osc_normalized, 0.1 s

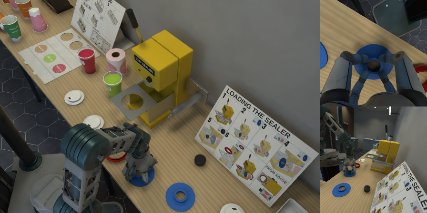R 378 116 21, 0 0 -100, -33 94 0, 45, tips 0 -32 156, 32 0 157, 0 32 157, -32 0 156. Base. Camera 405 -423 1150, 6 61 -79, 100 -8 1

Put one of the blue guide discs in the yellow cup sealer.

[0.001, 0.000, 0.069, 0.000, 0.000, 0.000, 0.62, 0.000, 0.000, 0.000, 0.000, 0.000, 0.000, 0.000, 0.000, 0.000, 0.000, 0.000, 0.000, 0.000, 0.000, 0.000]
